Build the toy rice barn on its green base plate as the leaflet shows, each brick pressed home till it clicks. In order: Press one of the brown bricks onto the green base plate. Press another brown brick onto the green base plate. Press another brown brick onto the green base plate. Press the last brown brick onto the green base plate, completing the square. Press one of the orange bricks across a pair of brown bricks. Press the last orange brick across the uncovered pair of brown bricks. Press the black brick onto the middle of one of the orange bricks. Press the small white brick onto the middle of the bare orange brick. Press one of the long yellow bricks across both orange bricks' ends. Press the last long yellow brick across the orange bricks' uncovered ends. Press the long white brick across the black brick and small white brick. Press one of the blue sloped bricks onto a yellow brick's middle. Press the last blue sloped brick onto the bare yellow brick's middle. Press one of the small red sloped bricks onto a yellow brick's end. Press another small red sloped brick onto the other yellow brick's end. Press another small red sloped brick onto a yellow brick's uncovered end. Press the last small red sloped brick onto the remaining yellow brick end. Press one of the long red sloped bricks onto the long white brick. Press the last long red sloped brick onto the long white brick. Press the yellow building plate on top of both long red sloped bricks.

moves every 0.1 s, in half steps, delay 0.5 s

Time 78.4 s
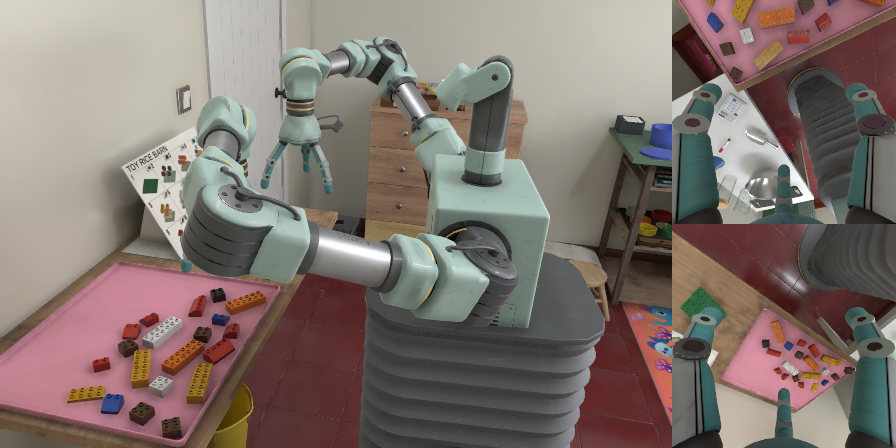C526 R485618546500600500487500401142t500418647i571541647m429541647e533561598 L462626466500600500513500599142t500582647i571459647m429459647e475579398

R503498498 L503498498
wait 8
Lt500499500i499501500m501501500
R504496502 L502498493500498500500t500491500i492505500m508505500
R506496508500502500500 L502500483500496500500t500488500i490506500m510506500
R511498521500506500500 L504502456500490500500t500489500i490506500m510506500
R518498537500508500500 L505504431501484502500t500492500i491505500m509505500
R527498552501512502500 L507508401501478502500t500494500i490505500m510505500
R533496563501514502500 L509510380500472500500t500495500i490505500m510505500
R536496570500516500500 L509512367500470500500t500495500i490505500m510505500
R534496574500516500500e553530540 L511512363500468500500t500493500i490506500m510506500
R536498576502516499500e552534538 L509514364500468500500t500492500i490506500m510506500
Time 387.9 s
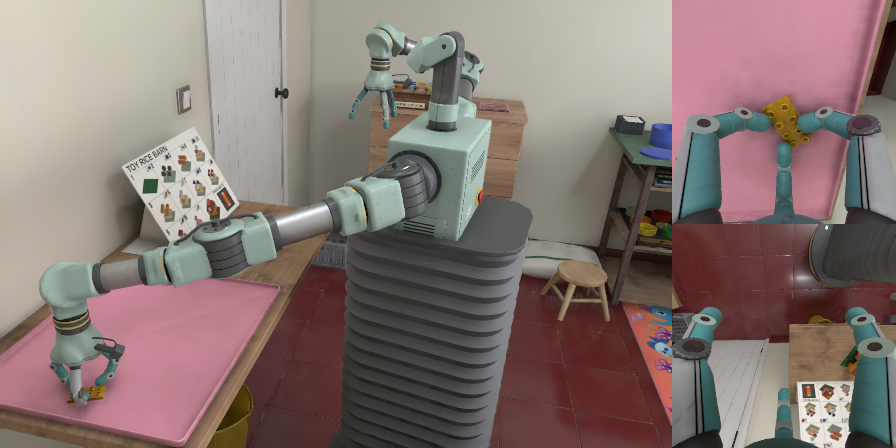C526 R536618686500600500431500428142t500418647i571541647m429541647e603580694 L388698459500600500522500402031t500524632i520488633m479488633e456625474

Li500499500m504502500
Lt500498500i499501499m501500499
Lt500496498i496502497m504502497
Lt500495499i494503497
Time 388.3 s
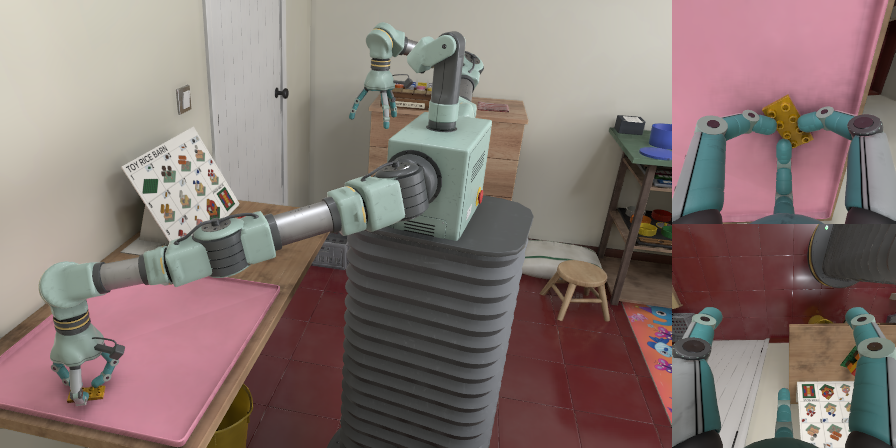C526 R537618686500600500431500428142t500418647i571541647m429541647e603580694 L388698460500600500522500402025t500525632i515491633m484491633e456626475

Lt500494498i493504497m505503497
Li493504496m506504497
Lt500494497i492505495m507504496
Lt500493497m507505495
Li491506494m508505494
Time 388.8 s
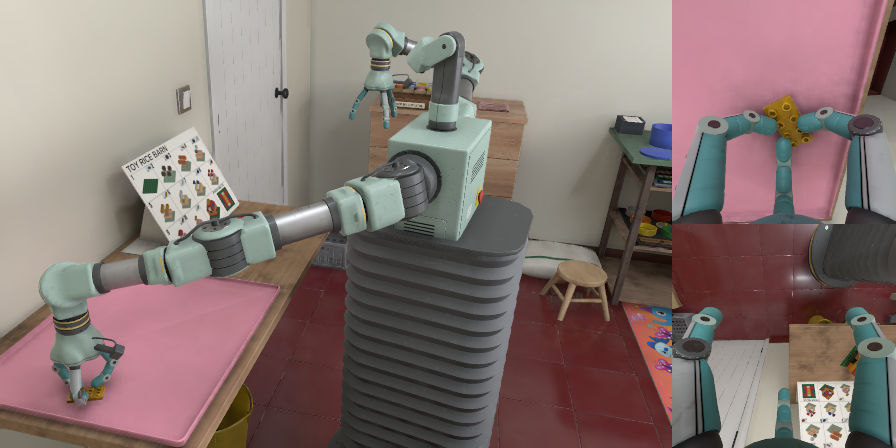C526 R537618686500600500431500428142t500418647i571541647m429541647e603580694 L388698460500600500522500402022t500525632i515491633m486492632e456626475

Lt500493496
hold
L506494501
L507484502
L510470513t500494497i492505495m507505495
L513452530501504502500i493504496m506504497
L523438556501508502500t500495497m506504496
L535428584501512502500
L542422611500516500500
L550418633500520500500
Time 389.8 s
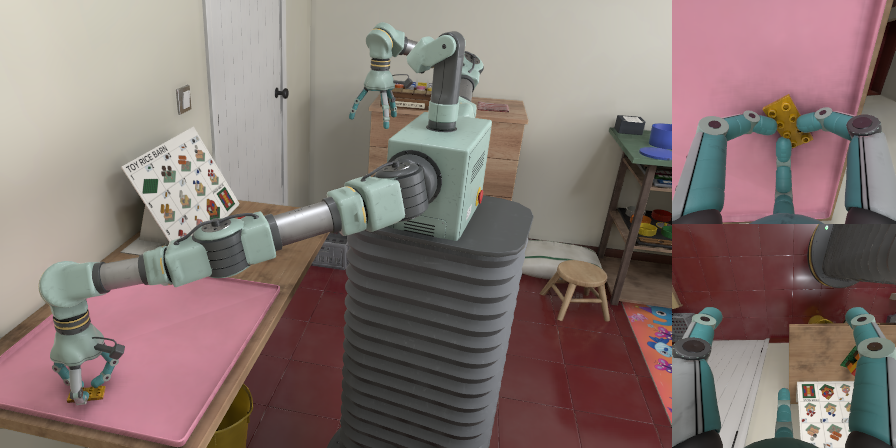C526 R536618686500600500431500428142t500418647i571541647m429541647e603580694 L388697460501600500522499402022t500524633i515491633m486491633e456625474

L553416648502522499500t500494497i492505495m507504495
L557420656502522499500t500493496i491506494m508505494
L557428656502522499500
L557442656500524500500
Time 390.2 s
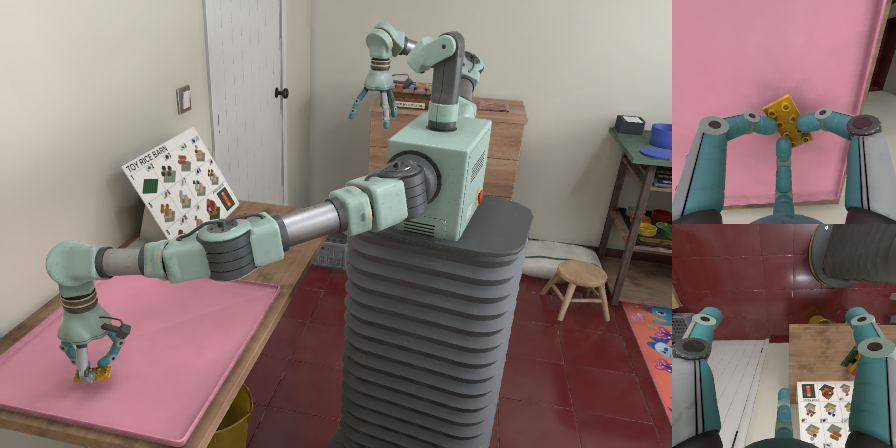C526 R537618686500600500431500428142t500418647i571541647m429541647e603580694 L391688467500600500519500402022t500524633i514491633m486492633e461620462

L555458657502524499500
L558476657502524499500t500495497i493505495m506504496
L555488657502524499500
L557496656502524499500
